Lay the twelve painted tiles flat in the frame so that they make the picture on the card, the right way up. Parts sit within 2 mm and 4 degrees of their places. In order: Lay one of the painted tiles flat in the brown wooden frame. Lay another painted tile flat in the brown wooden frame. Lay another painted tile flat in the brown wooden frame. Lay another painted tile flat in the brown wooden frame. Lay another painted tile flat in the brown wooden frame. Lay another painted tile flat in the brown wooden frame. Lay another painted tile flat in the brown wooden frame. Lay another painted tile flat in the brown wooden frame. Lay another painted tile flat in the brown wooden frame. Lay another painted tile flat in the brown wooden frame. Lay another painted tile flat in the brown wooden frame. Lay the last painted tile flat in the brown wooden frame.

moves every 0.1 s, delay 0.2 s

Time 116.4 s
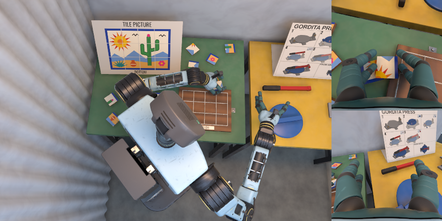C574 R625807350535526590593500464112t519434631i519566631m481566631r481434631e577800230 L572835382568572513519500402038t519527631i519473632m481470632r481536631e460806365

Li500502499
Li500501500
hold
hold
Lm500503500
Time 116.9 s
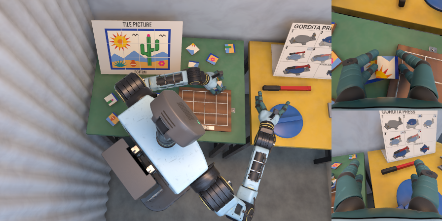C574 R625807350535526590593500464112t519434631i519566631m481566631r481434631e577800230 L572835382568572513519499402035t519527630i519476630m481472630r481536631e460806365

hold
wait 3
L499499501
L497495500501502499500
L492488496501509499500
L485481491501518499500
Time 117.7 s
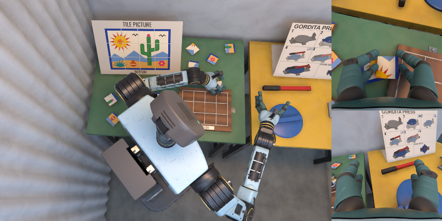C574 R626807350535526590593500464112t519434631i519566631m481566631r481434631e577800230 L572834382568572512518500402035t519527630i519476630m481473630r481536631e460806365

L478478485500527499500t500496500i500504499m500505499r500490499
L472479480500535499500t500495500i500505499m500505499
L469483478499539499500t500497501i500501501m500502501r500497501
L467486476499542498500t500499501r500497501
L466489476499543498500t500499500i500501500m500501500r500498500
